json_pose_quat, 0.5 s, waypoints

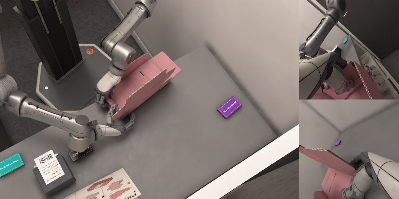R 590 -132 923, -40 89 -23, 86 28 -42, 63, tips 12 12 134, 25 91 135, 6 91 135, -11 92 131. L 490 -134 895, 24 -15 -96, 11 99 -12, 19, tips 16 -34 133, 24 -69 135, 7 -70 134, -11 -71 131. Base. Camera 951 -450 2170, -23 32 -92, 73 68 5
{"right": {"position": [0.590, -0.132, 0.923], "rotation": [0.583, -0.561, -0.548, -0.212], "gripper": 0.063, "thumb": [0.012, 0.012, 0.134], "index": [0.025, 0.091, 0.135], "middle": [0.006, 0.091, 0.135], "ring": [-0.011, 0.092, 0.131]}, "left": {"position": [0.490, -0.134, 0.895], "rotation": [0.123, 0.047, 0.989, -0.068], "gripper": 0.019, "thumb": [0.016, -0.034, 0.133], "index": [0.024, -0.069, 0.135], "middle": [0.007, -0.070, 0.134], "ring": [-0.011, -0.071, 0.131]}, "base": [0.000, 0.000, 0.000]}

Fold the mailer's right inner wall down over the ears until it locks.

{"right": {"position": [0.591, -0.131, 0.923], "rotation": [0.584, -0.561, -0.548, -0.211], "gripper": 0.064, "thumb": [0.012, 0.011, 0.134], "index": [0.025, 0.091, 0.136], "middle": [0.006, 0.092, 0.135]}, "left": {"position": [0.491, -0.136, 0.894], "rotation": [0.120, 0.049, 0.989, -0.071], "gripper": 0.003, "thumb": [0.012, -0.064, 0.120], "index": [0.022, -0.049, 0.128], "middle": [0.007, -0.060, 0.131], "ring": [-0.011, -0.069, 0.130]}}
